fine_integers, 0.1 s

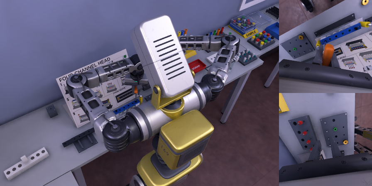R 407 -288 172, 0 0 -100, -100 -3 0, 27. L 347 -51 198, 0 0 -100, 59 81 0, 15. Base. Camera -383 428 1216, 54 -37 -76, -53 -84 3
40726,-28829,17244,-22573,21849,55,2731,34701,-5064,19850,9743,29842,3,1504,0,0,0

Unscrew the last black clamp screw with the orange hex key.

40727,-28839,17200,-22575,21851,55,2731,34806,-4983,19847,16905,26452,-6,0,8,0,0
